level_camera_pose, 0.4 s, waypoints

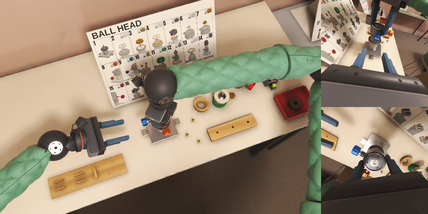R 1 820 303, -1 100 0, 42 0 91, 61. L -120 843 260, 88 35 32, 35 0 -94, 45. Camera 950, 0 93 37, 100 0 0
R500705326499600500542500591061 L470711315588535532535500406045

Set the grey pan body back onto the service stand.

R501705326500600500543500591055
